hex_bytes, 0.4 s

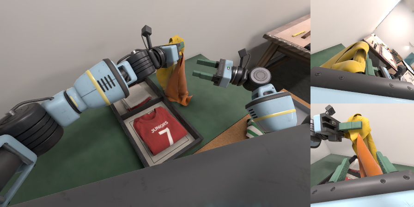R 171 361 464, -92 3 38, 38 1 93, 71. L 93 290 504, 65 12 75, 71 -42 -56, 3. Base. Head -15 52. Camera 1398, 0 79 61, 100 0 0

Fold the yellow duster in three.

7F5861A7A800800800541800800800800800800FB3800800800800800
